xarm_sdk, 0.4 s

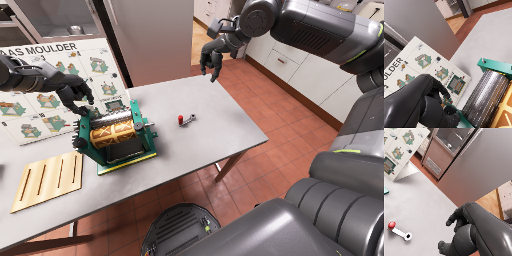R 503 -278 1011, -1 0 -100, 99 16 0, 21, tips 15 22 124, 15 72 125, 6 44 74, -10 40 66, -21 39 59. L 542 135 959, -1 0 -100, -90 44 1, 22, tips 18 -19 125, 15 -70 125, 7 -43 74, -10 -40 66, -21 -39 59. Base. Camera 141 -36 1264, 53 -29 -80, -40 -91 6
right.set_servo_cartesian([503.5, -277.6, 1010.9, -179.7, -0.2, 99.3])
right.set_gripper_position(182)
right.move_thumb(14.7, 22.0, 124.2)
right.move_index(15.2, 71.5, 125.3)
right.move_middle(6.2, 43.5, 74.0)
right.move_ring(-10.2, 40.0, 65.7)
right.move_little(-21.2, 39.4, 59.2)
left.set_servo_cartesian([541.7, 134.6, 959.4, 179.6, -0.2, -116.0])
left.set_gripper_position(196)
left.move_thumb(18.4, -19.4, 124.8)
left.move_index(15.3, -69.9, 125.4)
left.move_middle(6.7, -43.2, 74.1)
left.move_ring(-9.7, -39.9, 65.9)
left.move_little(-21.0, -38.7, 59.4)
base.move(0.0, 0.0, 0.0)

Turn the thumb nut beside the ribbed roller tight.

right.set_servo_cartesian([504.1, -274.5, 1011.3, -179.7, -0.1, 99.4])
right.move_thumb(14.7, 21.5, 124.8)
right.move_index(15.1, 71.2, 125.3)
right.move_middle(6.1, 43.6, 74.2)
right.move_ring(-10.4, 40.1, 65.9)
right.move_little(-20.8, 39.3, 59.1)
left.set_servo_cartesian([521.5, 155.1, 958.3, 179.9, -0.1, -116.0])
left.set_gripper_position(166)
left.move_thumb(14.8, -23.2, 124.3)
left.move_index(15.2, -70.3, 125.5)
left.move_middle(6.6, -43.2, 74.2)
left.move_ring(-9.8, -39.8, 65.9)
left.move_little(-20.7, -38.7, 59.4)
